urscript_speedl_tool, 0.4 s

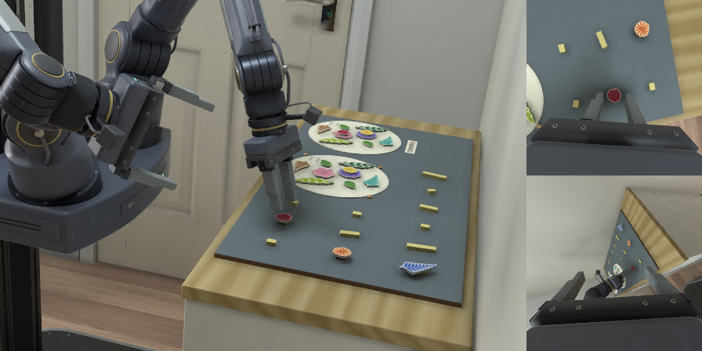R -74 406 1035, 80 42 43, -37 91 -20, 110. L 84 597 1293, 27 95 -17, -53 0 -85, 39. Base. Camera 653, 3 39 92, 100 -8 0

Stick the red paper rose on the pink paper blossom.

speedl(in_tool([0.000, 0.000, 0.000, 0.00, 0.00, 0.00]), a=5) # right
rq_move(0) # right
speedl(in_tool([-0.002, 0.001, 0.033, 0.00, 0.00, 0.00]), a=5) # left
rq_move(165) # left
set_base([0.000, 0.000, 0.000])
